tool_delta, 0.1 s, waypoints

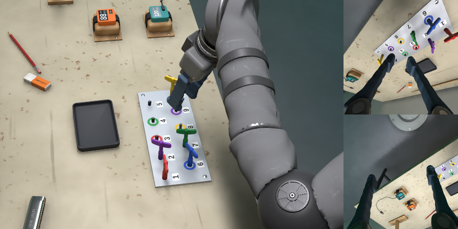R 231 643 1048, 0 100 0, -30 0 -95, 124. L 60 773 805, -25 94 22, -66 0 -75, 30. Camera 1678, 3 72 70, 100 -5 0

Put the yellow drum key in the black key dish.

R500501500500500500500 L432438529490499472500
